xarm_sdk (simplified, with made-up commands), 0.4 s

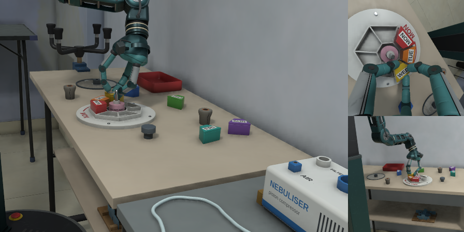R 346 6 58, -40 -15 -90, -75 61 23, 25, tips 0 -25 152, 10 6 147, -22 13 152. Base. Camera 666 -1003 338, -14 94 -31, 98 16 5
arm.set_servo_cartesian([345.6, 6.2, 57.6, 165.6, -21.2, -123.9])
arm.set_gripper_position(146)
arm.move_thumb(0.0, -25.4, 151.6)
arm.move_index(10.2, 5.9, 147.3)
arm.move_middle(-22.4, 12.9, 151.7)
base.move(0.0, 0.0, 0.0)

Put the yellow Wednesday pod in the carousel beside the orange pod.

arm.set_servo_cartesian([345.6, 6.1, 52.0, 165.7, -21.1, -123.9])
arm.set_gripper_position(62)
arm.move_thumb(0.0, -15.9, 148.1)
arm.move_index(10.3, 5.4, 146.6)
arm.move_middle(-9.3, 5.9, 146.5)
base.move(-0.1, 0.0, 0.0)
